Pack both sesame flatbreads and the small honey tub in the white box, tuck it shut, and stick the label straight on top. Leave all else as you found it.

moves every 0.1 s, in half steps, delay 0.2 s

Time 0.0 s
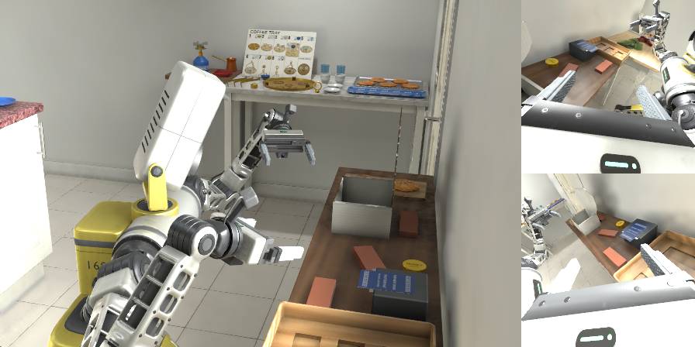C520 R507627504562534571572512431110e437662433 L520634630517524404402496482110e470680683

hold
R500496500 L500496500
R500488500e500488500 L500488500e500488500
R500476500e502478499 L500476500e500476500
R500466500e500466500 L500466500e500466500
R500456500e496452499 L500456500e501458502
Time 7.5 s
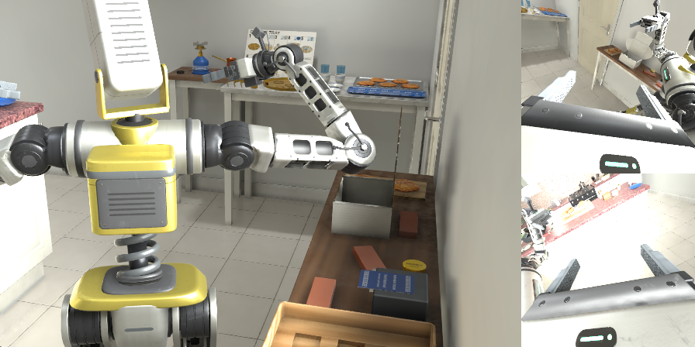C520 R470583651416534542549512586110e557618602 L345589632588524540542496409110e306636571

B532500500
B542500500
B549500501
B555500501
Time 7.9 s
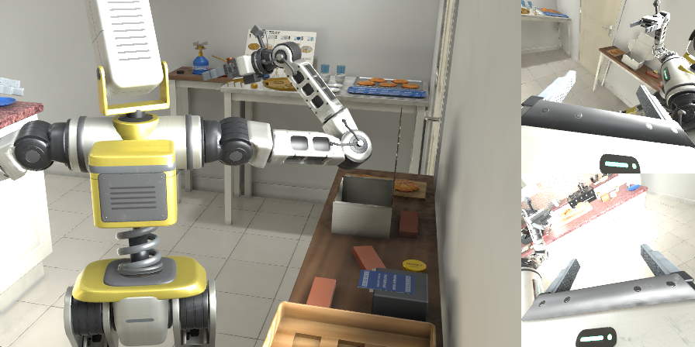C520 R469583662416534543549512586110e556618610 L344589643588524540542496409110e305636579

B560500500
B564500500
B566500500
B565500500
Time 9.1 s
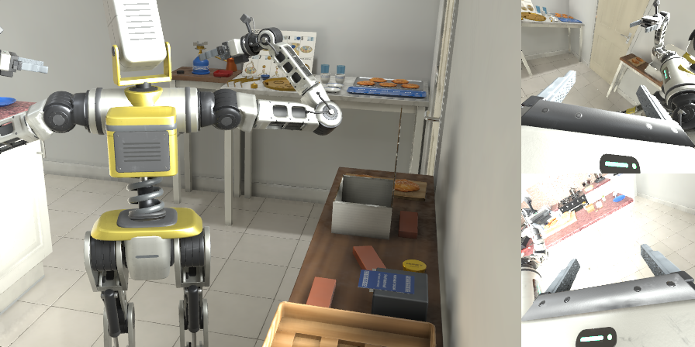C520 R459583737416534542549512587110e546618687 L335590718588524540542496409110e295636655

B502500498
B500500493
B502500487
B504500481
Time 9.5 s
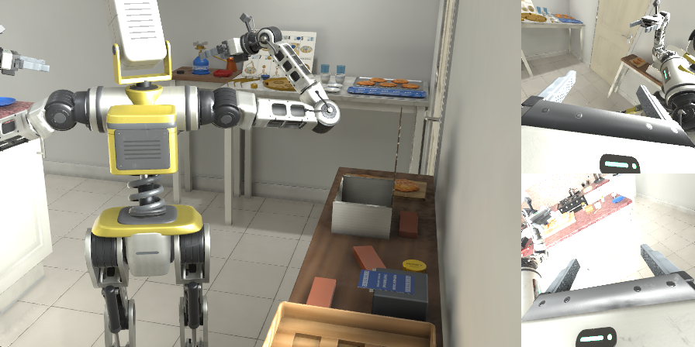C520 R460583739416534543549512586110e546618689 L335589720589524540542496409110e295636658

B505500475
L501500502 B506500470
B507500465
B507500459
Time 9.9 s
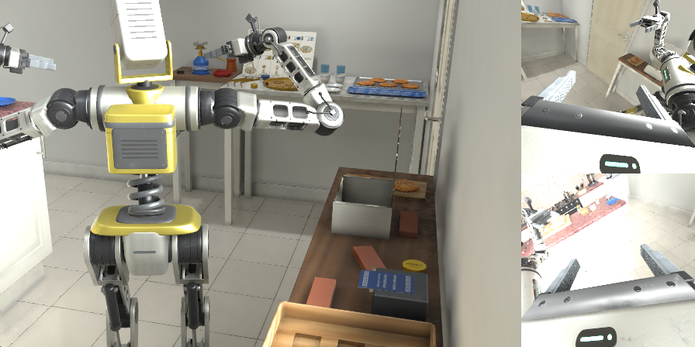C520 R466583737420534549556512582110e549618680 L340589728591524533535496406110e296636670

B508500454
B509499449
R502500499 B510499445
L502500501 B511499440
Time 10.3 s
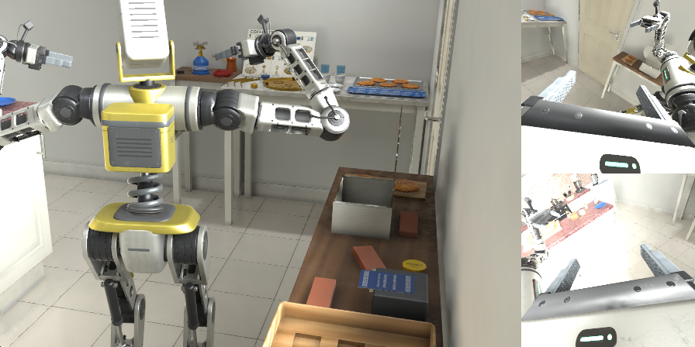C520 R476583734426534558565512575110e551618670 L350589740595524522523496403110e298635685

B511500436
B512500433
B512499430
B513499427
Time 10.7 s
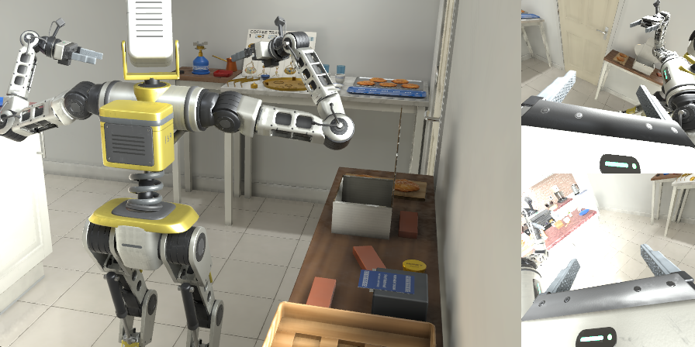C520 R493583726441534573580512559110e551618645 L371589759597524500501496400110e310635719

B513499424
B514499421
B514499420
B514499419
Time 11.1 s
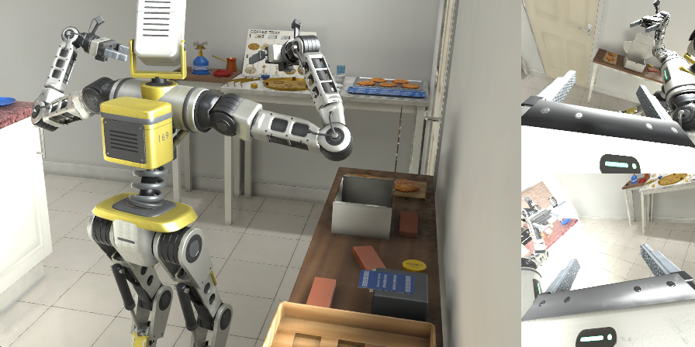C520 R507583715457534584590512542110e548618627 L394589772595524481481496402110e323635741

B515499417
B515499416
B515499417
B514499417
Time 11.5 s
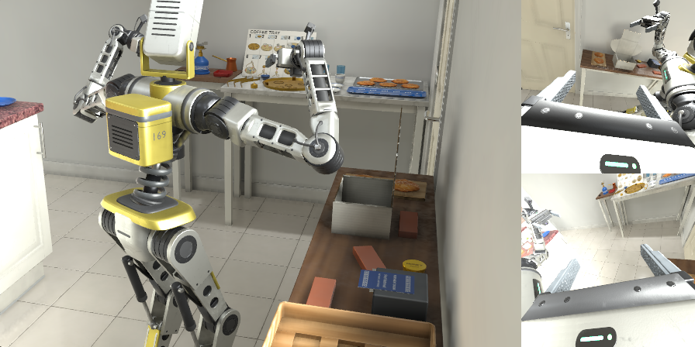C520 R522583695483534592598512514110e535618596 L431589782586524454454496411110e357635776

B514499418
B514499419
B515499420
B514499422
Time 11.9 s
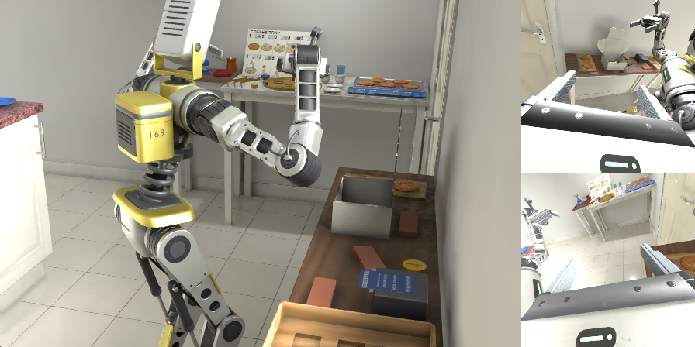C520 R529583677504534594599512492110e522618580 L459589782573524436435496424110e382635791

B513499424
B513499427
B513499430
B512499433
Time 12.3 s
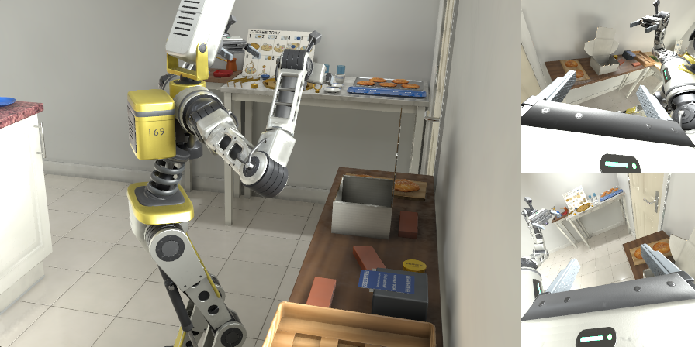C520 R532583654529534590593512466110e497618561 L493589774554524419417496444110e426635804

B511499437
B510499441
B509500446
B509500450
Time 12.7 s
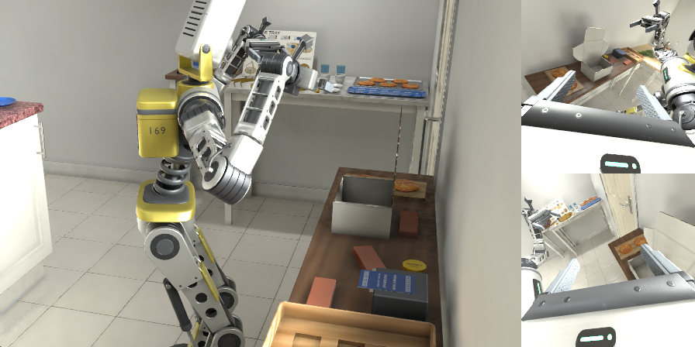C520 R531583639544534583586512450110e482618554 L514589764538524411409496459110e449635805

B508500455
B507499460
B506500465
B505500470
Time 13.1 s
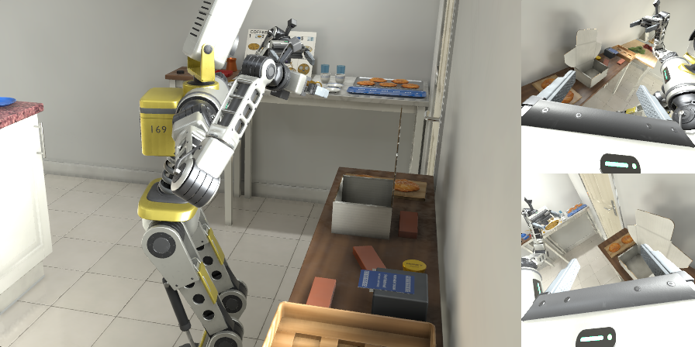C520 R528583626556534576577512438110e466618550 L530589752525524406404496474110e473635803

R501500502 L499500502 B504500476
B503500482
R501500502 B502500488
B501500494
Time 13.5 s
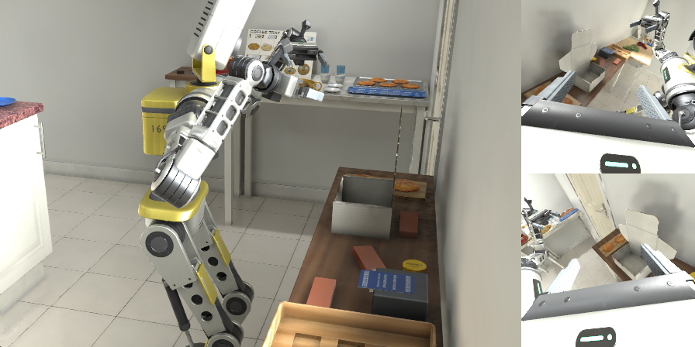C520 R525583619563534570571512431110e454618548 L538589744516524404402496483110e488635799

hold
hold
R514520490499502502500 L510516493506494505500
R531542478497506505495 L521534487511486507500
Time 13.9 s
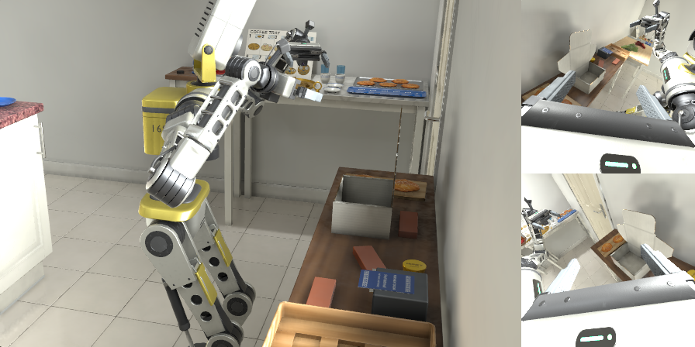C520 R524583619563534570570512430110e453618548 L539589744515524404401496484110e490635798

R549560467495508506500 L534548480514480513500
R558574462493508506491 L541558475517476516500
R563580459494510508500 L543566475520474517500
R562580457494512508497 L541566477520472517500
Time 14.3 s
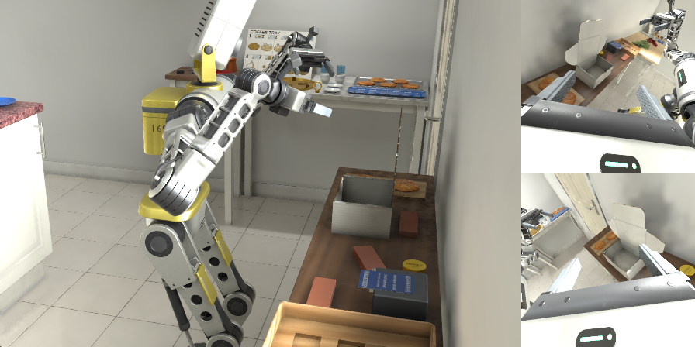C520 R534596612565539565566513426101e454625550 L546599739525535410405489469110e488636799

R562580457492512509500 L541564477520472517500
R563580459493514511497 L541564475519472515500
R565580458491516513500 L541564475519472515500
R565578458489518514500 L539564478520474517500
